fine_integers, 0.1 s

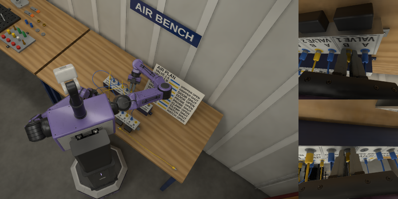R 288 -409 91, -47 38 -79, -63 -78 -1, 13. L 338 -167 61, 11 -58 -81, 98 19 0, 13. Base. Camera -544 -9 1657, 40 -28 -87, -40 -91 11
28768,-40870,9082,-26277,9235,8877,1345,33801,-16695,6106,16555,20100,-5456,1266,0,0,0

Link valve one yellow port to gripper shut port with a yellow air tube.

28772,-40894,9260,-26279,9239,8887,2768,33803,-16619,6391,16456,20157,-5422,2766,14,1,2
